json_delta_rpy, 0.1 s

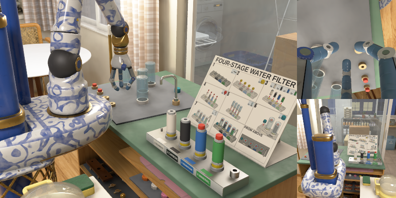R 357 145 122, 0 0 -100, -61 79 0, 34, tips 0 -24 146, 22 12 146, -22 13 146. Base. Camera -338 -1121 659, 51 77 -38, 83 -55 -1

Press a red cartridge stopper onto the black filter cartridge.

{"arm": {"position": {"x": 0.4, "y": 23.3, "z": -3.3}, "rotation": {"roll": -0.1, "pitch": -0.1, "yaw": 3.0}}}
